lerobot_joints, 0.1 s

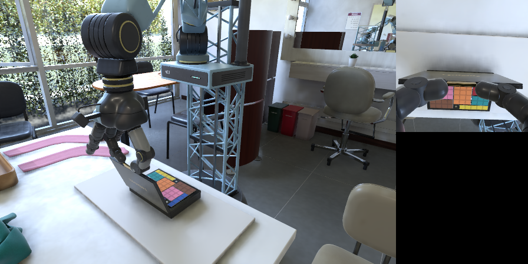R joints -51 50 -22 85 22 51 106, 670 462 152, -1 -1 -100, 11 -99 1, 33, tips 0 -30 158, 30 120 161, 0 27 161, -30 121 160. Torso joints 562. Base. Camera 887 933 438, -63 -68 -38, -74 68 1
{"j1.pos": -51.2, "j2.pos": 49.7, "j3.pos": -22.0, "j4.pos": 84.6, "j5.pos": 21.6, "j6.pos": 50.7, "j7.pos": 106.0, "grip.pos": 22, "thumb_x.pos": 0.0, "thumb_y.pos": -29.5, "thumb_z.pos": 158.3, "index_x.pos": 30.3, "index_y.pos": 120.0, "index_z.pos": 161.1, "middle_x.pos": 0.0, "middle_y.pos": 26.9, "middle_z.pos": 160.9, "ring_x.pos": -30.3, "ring_y.pos": 121.0, "ring_z.pos": 160.3, "t1.pos": 561.7, "forward.pos": 0.0, "left.pos": 0.0, "turn_left.pos": 0.0}

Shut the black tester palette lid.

{"j1.pos": -51.4, "j2.pos": 49.3, "j3.pos": -22.1, "j4.pos": 85.3, "j5.pos": 21.6, "j6.pos": 50.4, "j7.pos": 106.0, "grip.pos": 19, "thumb_x.pos": 0.0, "thumb_y.pos": -28.5, "thumb_z.pos": 157.1, "index_x.pos": 30.3, "index_y.pos": 117.9, "index_z.pos": 162.7, "middle_x.pos": 0.0, "middle_y.pos": 23.2, "middle_z.pos": 158.7, "ring_x.pos": -30.3, "ring_y.pos": 118.2, "ring_z.pos": 162.7, "t1.pos": 561.7, "forward.pos": -0.1, "left.pos": 0.0, "turn_left.pos": 0.0}
